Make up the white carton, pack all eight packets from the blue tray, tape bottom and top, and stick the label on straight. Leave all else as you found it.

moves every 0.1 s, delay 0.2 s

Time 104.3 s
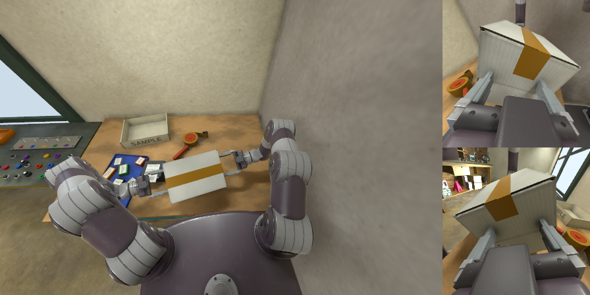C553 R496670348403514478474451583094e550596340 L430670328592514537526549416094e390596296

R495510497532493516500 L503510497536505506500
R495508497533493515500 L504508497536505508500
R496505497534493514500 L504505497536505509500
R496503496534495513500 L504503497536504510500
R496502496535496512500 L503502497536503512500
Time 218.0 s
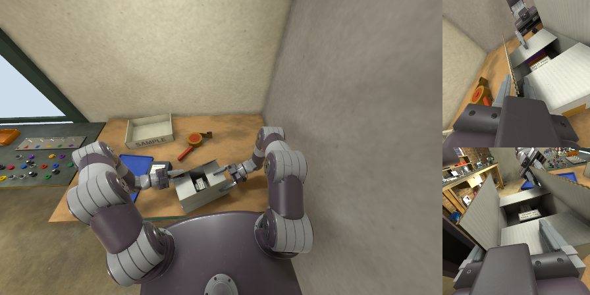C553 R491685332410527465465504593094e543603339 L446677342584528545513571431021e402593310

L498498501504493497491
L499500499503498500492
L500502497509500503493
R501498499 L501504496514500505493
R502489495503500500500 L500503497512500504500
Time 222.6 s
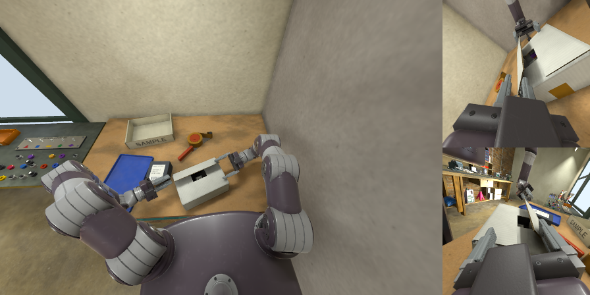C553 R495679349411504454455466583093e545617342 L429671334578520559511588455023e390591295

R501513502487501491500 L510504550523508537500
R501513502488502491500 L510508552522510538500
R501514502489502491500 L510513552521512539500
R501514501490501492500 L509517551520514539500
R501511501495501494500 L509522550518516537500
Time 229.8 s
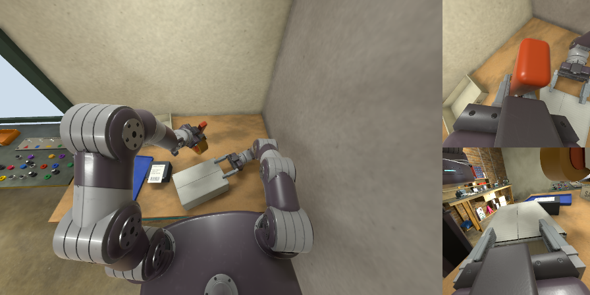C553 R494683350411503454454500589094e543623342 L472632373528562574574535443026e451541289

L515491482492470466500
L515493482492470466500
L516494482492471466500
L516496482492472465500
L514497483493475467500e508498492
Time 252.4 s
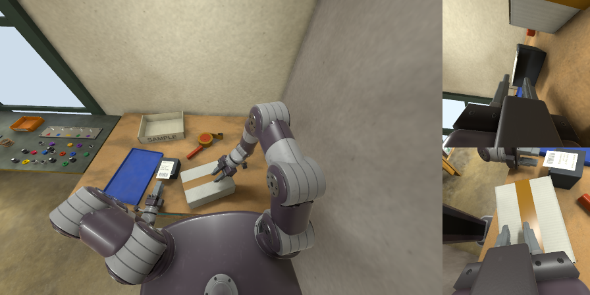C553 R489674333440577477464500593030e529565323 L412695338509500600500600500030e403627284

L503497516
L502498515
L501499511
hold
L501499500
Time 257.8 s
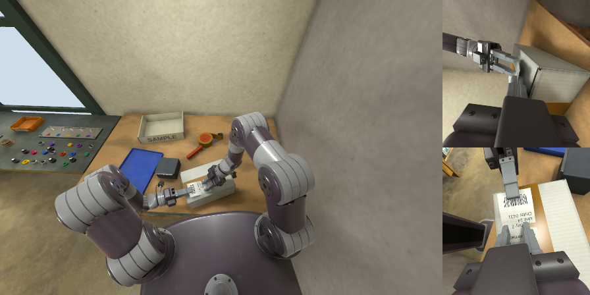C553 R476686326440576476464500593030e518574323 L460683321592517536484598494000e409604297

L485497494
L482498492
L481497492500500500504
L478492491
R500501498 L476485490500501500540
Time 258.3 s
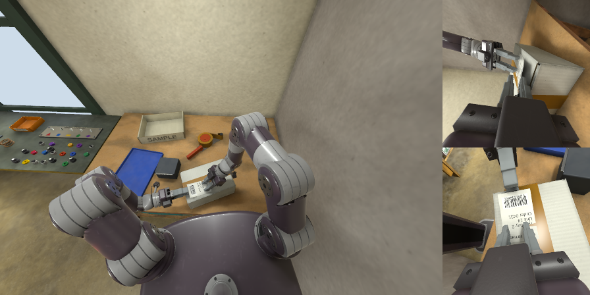C553 R476686326440576476464500593030e518574323 L453681319592517536484599494018e404603292

R496496496 L479473491500501500540
R489490494 L485465493500500500522
R481491491 L492474495
R477497489
R484506493
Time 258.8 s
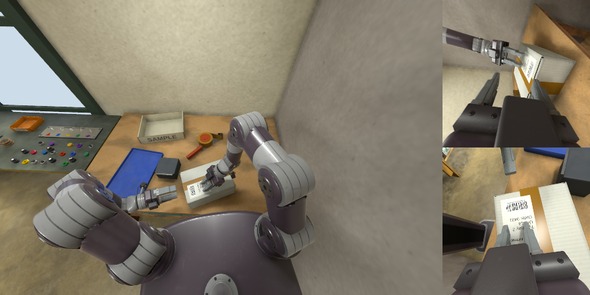C553 R473683324440577477464500593030e514572320 L442669314591518536483598493070e399591285

R495511498
R501508500
R502502499
R497496497
R491490495
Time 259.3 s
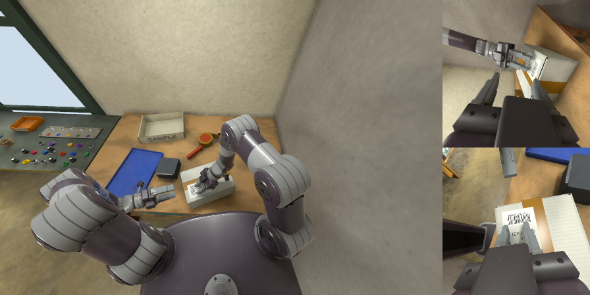C553 R467686322440576476464500593030e511575320 L442668314592517536484598493070e400592286

R482491492
R478497490
R485505493
R495510497
R501508499
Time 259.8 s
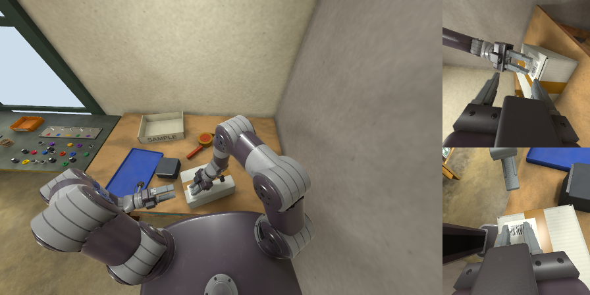C553 R459684319440577477464500593030e505573316 L442668314592517536484598494070e400591286

R502503500
hold
hold
hold
hold
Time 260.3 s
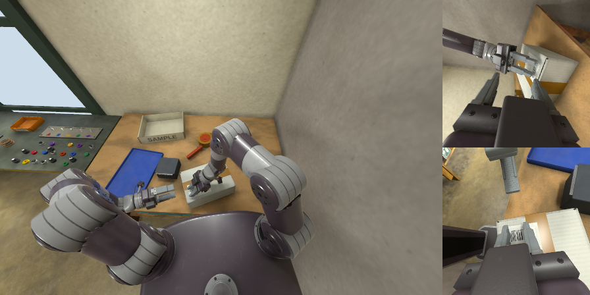C553 R458686319440576476464500593030e505575317 L442668314592517536484598494070e400592286

hold
L502499501
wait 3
R504490501
R508477502501501499500
R522470509504503498500
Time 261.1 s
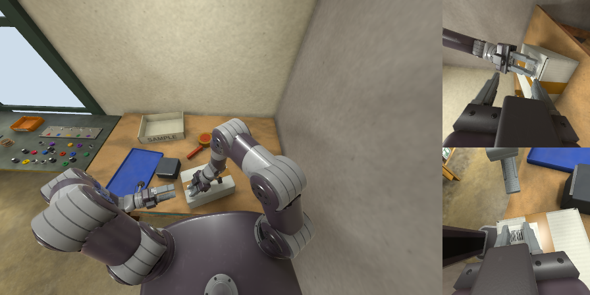C553 R459684319440576476464500593030e505574316 L442668315592517536484598493070e400591286

R538474515506507497500
R550482520509510496500
R557489523511512495522
R560492524511512494500
R560492524511513494500
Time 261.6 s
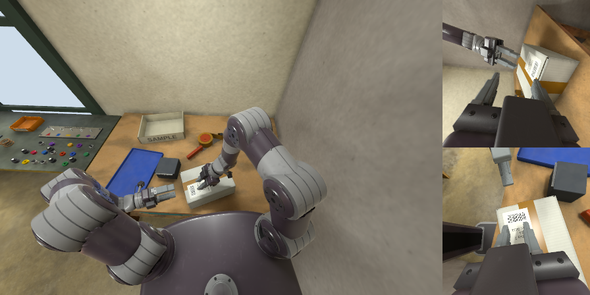C553 R475673326442581492475491596031e521560312 L442668315592517536484598494070e400591286

R561492525512513494500
R561492525512513495500
R561492524512513495500
R562491525512514495500
R562490525512514495500
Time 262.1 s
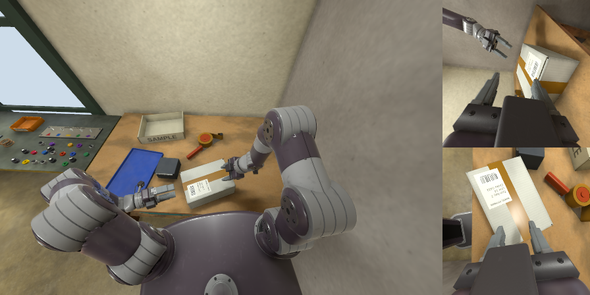C553 R506669340450584522496472596052e539555304 L442668315592517536484598493070e400591286

R561490525512514496500
R561490525513514496500
R557490523512512496500
R538494514508508497500
hold
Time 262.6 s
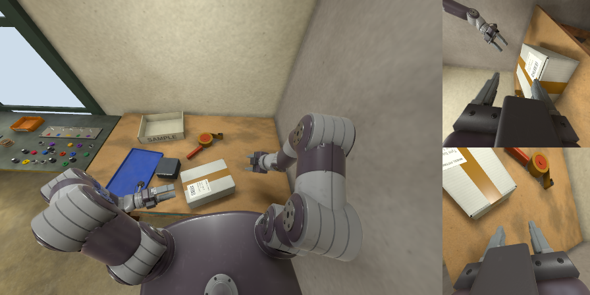C553 R538664353464578551516451586052e552555298 L442668315592517536484598493070e399591286

R503499500
hold
B500500501
B500501508
B499504520
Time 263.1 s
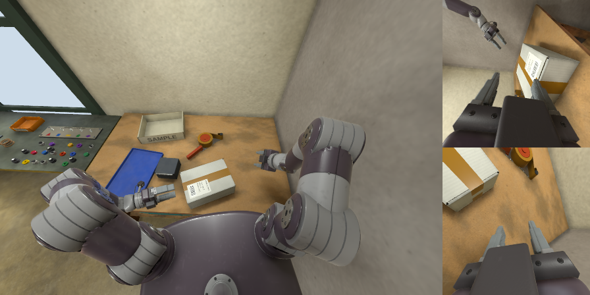C553 R545663356468576557519447582052e553556297 L442668315592517536484598493070e400591286

B498506534
B498508547
B498510559
B497512566
B496512571
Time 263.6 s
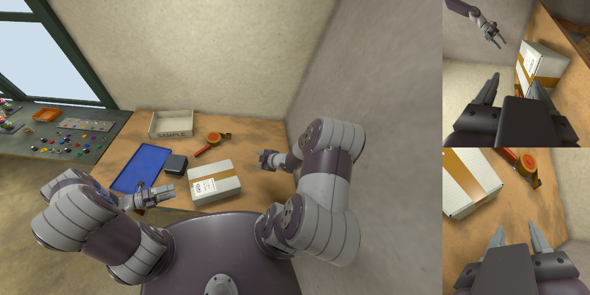C553 R544663356468576557519447582052e551556298 L442668315592518536484598493070e398591284

B496513574
B496512572
R500499499 B497512568
B497510561
B498509552
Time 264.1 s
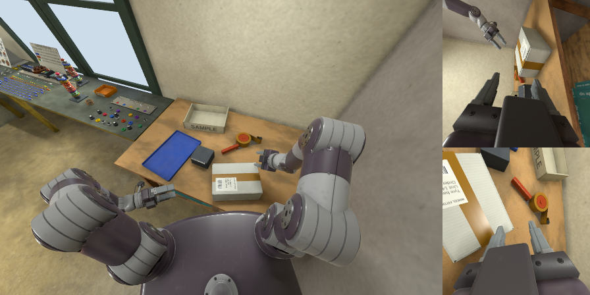C553 R545663356469576557519447582052e553556297 L442668315592517536484598494070e400591286

B498507540
B499505526
B499502512
B501500509
B504498518
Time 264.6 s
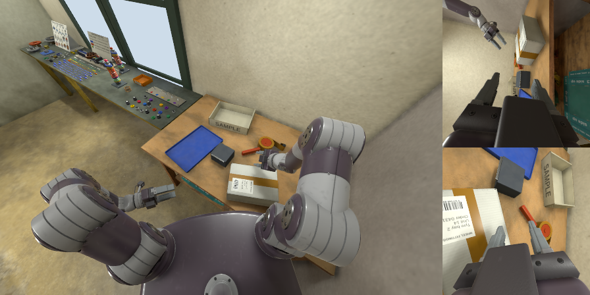C553 R545663356469576557519447582052e553556297 L442668315592517536484598494070e400591286

L501500500 B507497533
B510496547
B512495559
B514495567
B515495572
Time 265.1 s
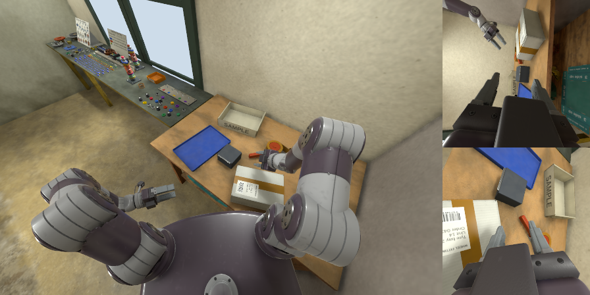C553 R544663356468576557519447582052e552556300 L442668315592517536484598494070e398592285

B515495573
B514495571
B513495566
B512496558
B509497546
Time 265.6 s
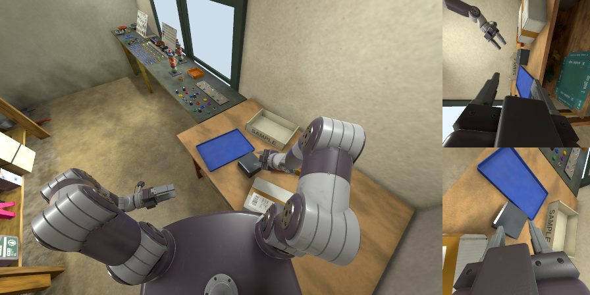C553 R544663356469576556519447583052e553556297 L442669315592517536484598493070e399592286

B507498533
B504498518
hold
hold
hold
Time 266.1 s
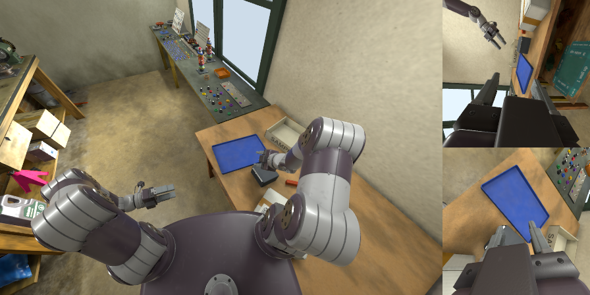C553 R545663356469576556519447583052e553556297 L442669314592517536484598493070e400592286

hold
hold
R522508492e518504507 Le501500500
R545517485
R554521483
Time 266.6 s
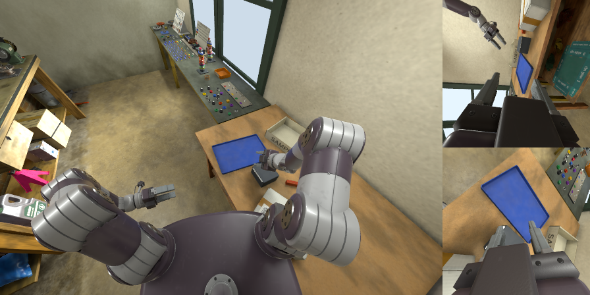C553 R546664356468576557519447582052e556556298 L442669315592517536484598493070e400592286

R554521482
R554521481
R554521481
R553520482
R553520482499500499500
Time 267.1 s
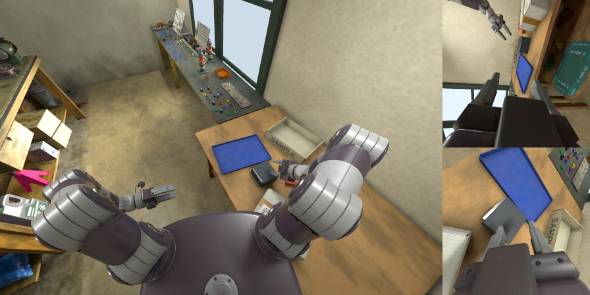C553 R573676346467576557520447582052e579567298 L442669315592517536484598493070e399593286

R554520482
R554521482
R554521482
R553520482
R552520482
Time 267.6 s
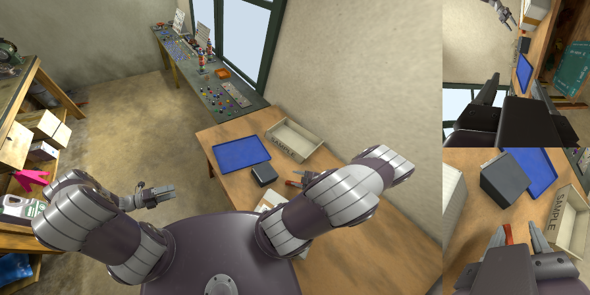C553 R604688336467576556519447583052e598581292 L442669315592517536484598493070e399593286

R549519483
R531512489
R511503496
hold
hold
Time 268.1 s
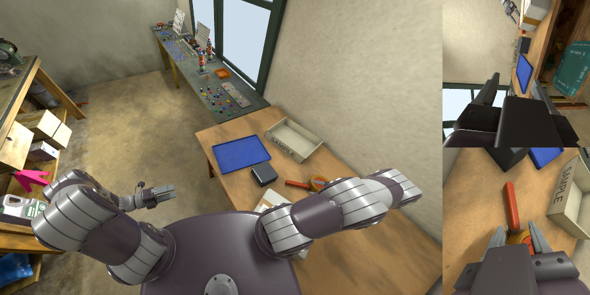C553 R623696330467576556519447583052e607592287 L442669315592518536484598494070e399593286

hold
hold
R500500500
R499499501
hold
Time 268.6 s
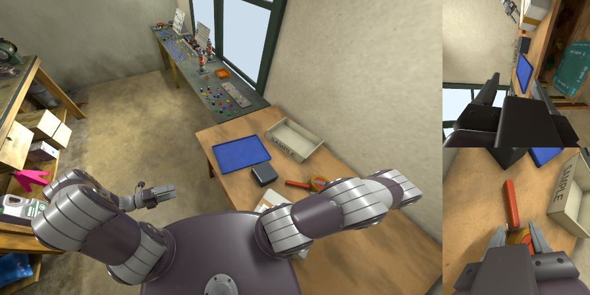C553 R623696330468576556519447583052e608592287 L442669315592518536484598493070e399593286

hold
hold
R493509502
R487519505
R488520508
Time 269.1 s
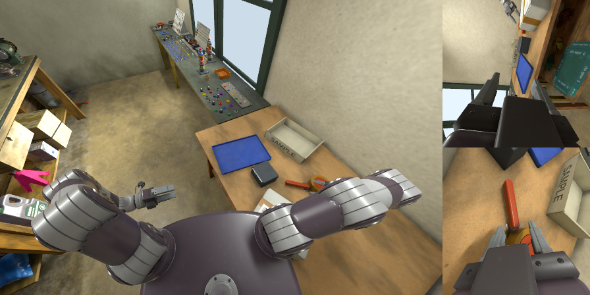C553 R623696330468576556519447583052e608593288 L442669315592518536484598493070e399593286

R490518511500501500500
R492515512
R493514511
R496508506
R499502501
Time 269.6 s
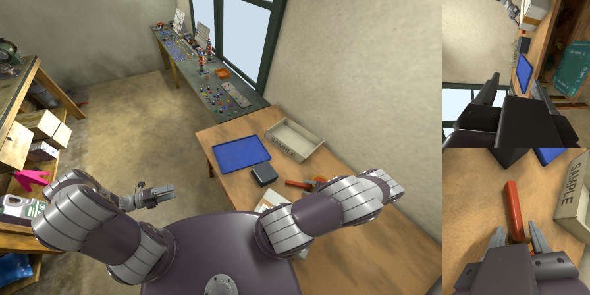C553 R617706336468576556520447583052e606601292 L442669315592518536484598493070e399593286

R499499499
R499499499500500500497
hold
R499499500500500500497
R499499499501500500497
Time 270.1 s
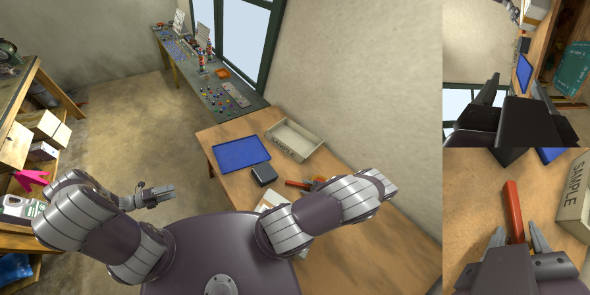C553 R617708337468576556520447583049e606602293 L442669315592518536484598493070e399593286

R500499499501500500497
R500499499500500500497
R499499500500500500497
R499499500500500500497
R500499499500500500497
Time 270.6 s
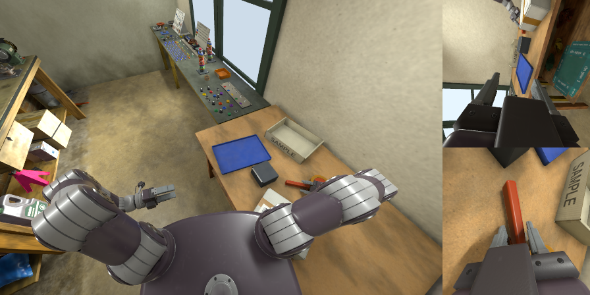C553 R617708337468576557520447582042e606602293 L442669315592518536484598493070e399593286

R500499499500500500497
R499499499500500500497
R499499500500500499497
R500499500500500499497
hold
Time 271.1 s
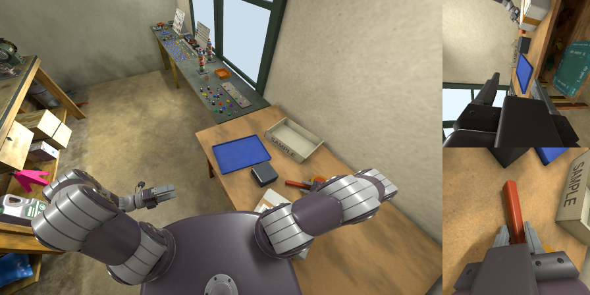C553 R617708337468576557520447582035e606602293 L442669315592518536484598493070e399593286

R500499499500500500497
hold
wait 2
R501499499501501500500
R511499498501506500500
R521499496500511500500
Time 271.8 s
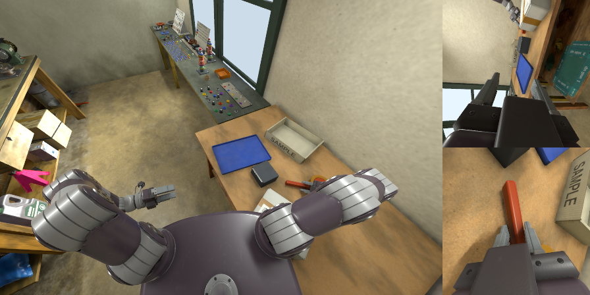C553 R617708337469576557520447582035e606602292 L442669315592518536484598493070e399593286

R528499495500514500500
R531499496501515500500
R534500497501517499500
R535500498500519499497
R535499499500519499500
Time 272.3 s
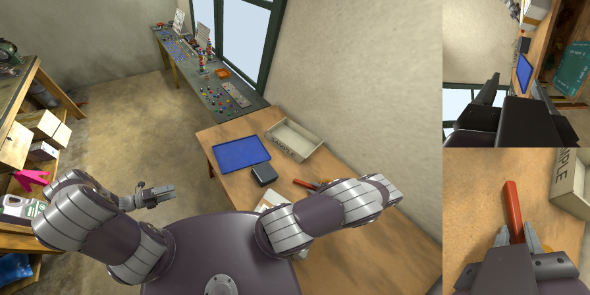C553 R631708335483576563541447575034e609603288 L442669315592518536484598493070e399593286

R535500500501519499500
R535500502501520499500
R533500504500519499500
R532500506500519499500
R532500506500519499500
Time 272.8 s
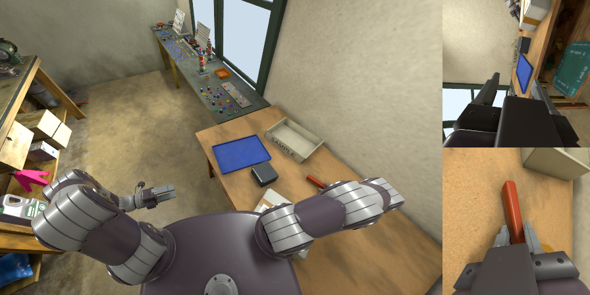C553 R652708336509576564566448553034e610605288 L442669315592517536484598494070e399593286

R532500508500519499500
R530499510500519499500
R529499512500519499500
R529499512500519498500
R526499514501519499500
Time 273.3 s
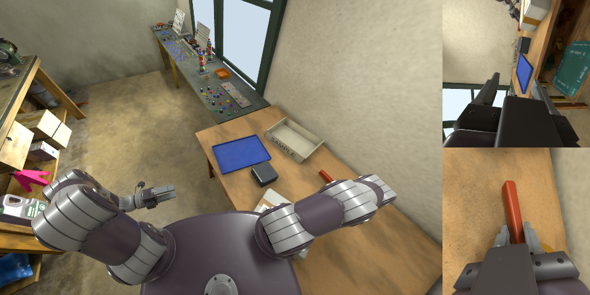C553 R667708341528577557580448530034e610609292 L442669315592518536484598494070e399593286

R525499514500518499500
R523499515500516499500
R521499515500515499497
R513499509500509498500
R505499504
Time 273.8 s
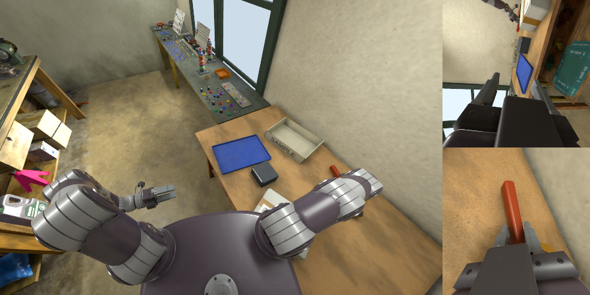C553 R680708348545577545586448502034e610614300 L442669315592518536484598493070e399593286

R501499501500500499500
hold
hold
hold
R500499500500500499518
hold
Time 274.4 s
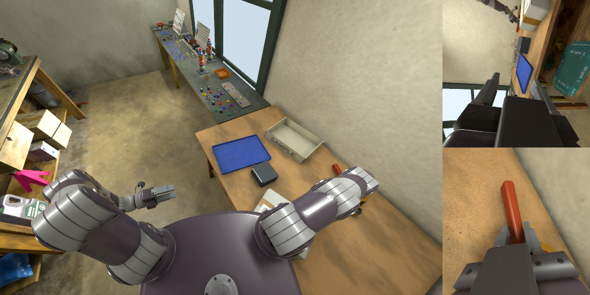C553 R681708348547577544585448500034e610614301 L442669315592518536484598493070e399593286

hold
hold
hold
hold
R495492496
R488480489
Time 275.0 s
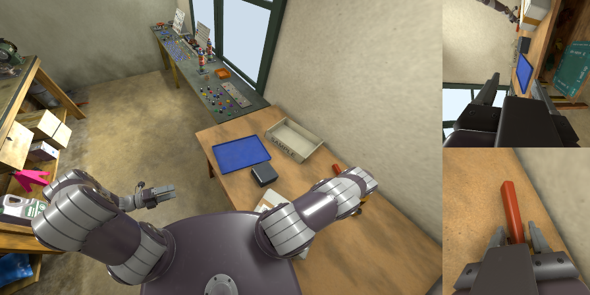C553 R681708349548576544585447500052e609615301 L442669315592518536484598493070e399593286

R482469483500500500507
R479465480
R478461479500500500517
R478456479
R477453479500500501518
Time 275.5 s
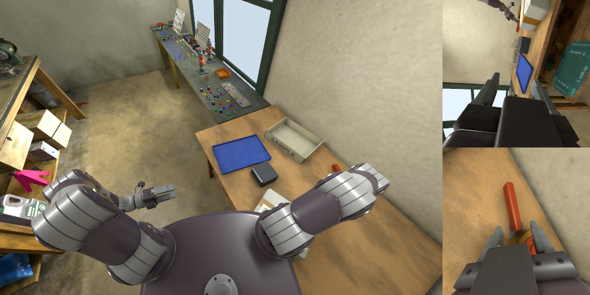C553 R673693341548576544584446500076e602597295 L442669315592517536484598493070e399593286

R476452478
R481463483
R491482492
R498496498
hold
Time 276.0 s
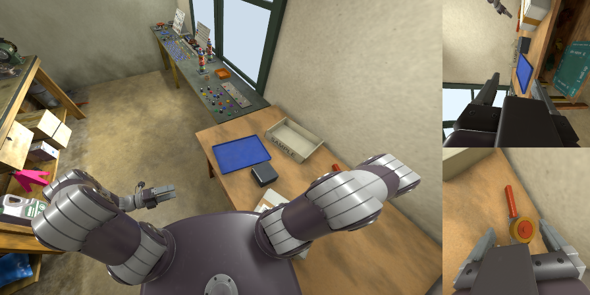C553 R664673332548576544585447500094e594577289 L442669315592517536484598494070e400593286

hold
hold
hold
hold
hold
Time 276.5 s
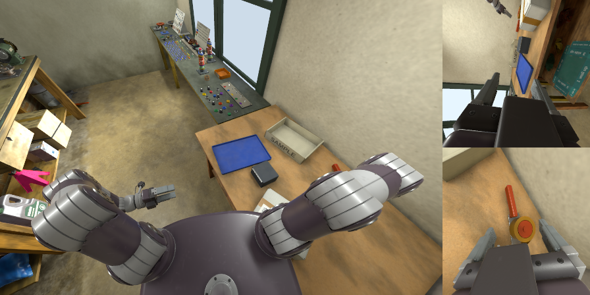C553 R663673332548576544585447500094e594577289 L442669315592518536484598493070e399593286

hold
hold
hold
hold
hold
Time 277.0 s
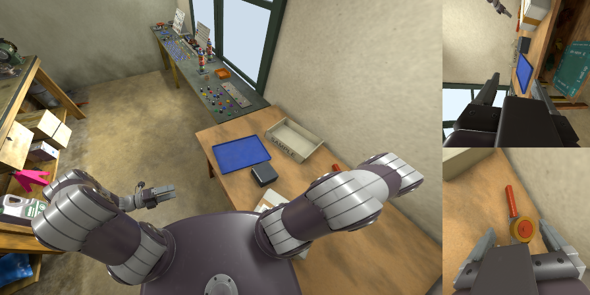C553 R663673332548576544585447500094e594577289 L442669315592518536484598493070e399593286

hold
hold
hold
hold
hold
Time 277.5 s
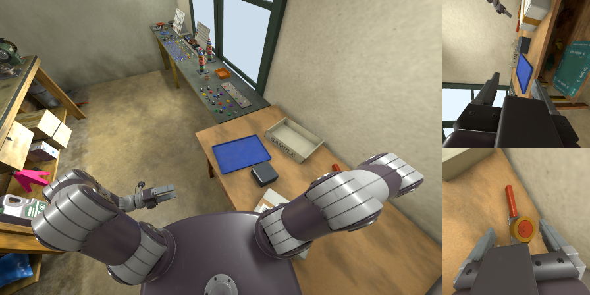C553 R663673332548576544585447500094e594577289 L442669315592518536484598493070e399593286

done
